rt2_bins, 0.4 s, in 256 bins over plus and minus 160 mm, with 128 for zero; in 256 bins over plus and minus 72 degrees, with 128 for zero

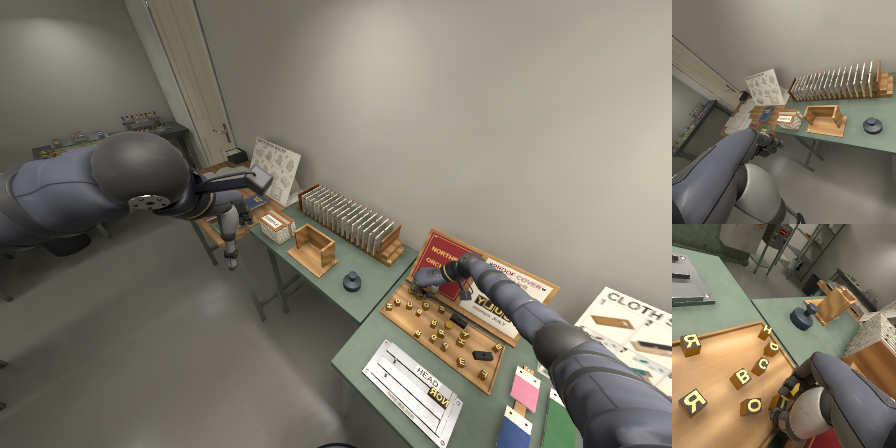R 561 -359 889, 0 0 -100, 40 92 0, 7, tips 15 31 124, 16 62 125, 6 43 73, -10 41 65, -21 39 59. L 458 144 1320, 0 0 -100, -100 0 0, 96, tips 15 12 123, 21 -106 124, 4 -106 125, -13 -107 122, -28 -104 102. Base. Camera 135 -8 1617, 76 -7 -65, -10 -100 0

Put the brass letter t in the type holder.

0 127 129 141 128 128 127 255 128 131 127 128 125 127 128 128 126 128 128 126 129 129 125 128 128 128 128 128 128 0 128 128 128 128 128 128 128 128 128 128 128 128 128 128 128 128 128 128
